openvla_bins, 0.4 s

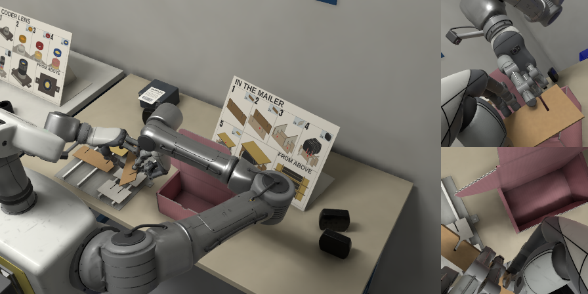R -242 64 1470, -80 40 45, 60 58 55, 0, tips 17 42 134, 18 56 136, 7 47 75, -11 44 67. L -269 43 1504, 52 64 57, -85 36 38, 57, tips 12 -13 134, 26 -86 136, 6 -86 135, -11 -45 63. Base. Camera 1257, -1 -73 -68

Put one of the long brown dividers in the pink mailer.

128 128 128 128 128 128 0 128 128 128 128 128 128 128 128 124 128 129 126 128 128 128 128 128 128 149 128 131 128 128 125 128 128 125 128 128 128 128 128 128 128
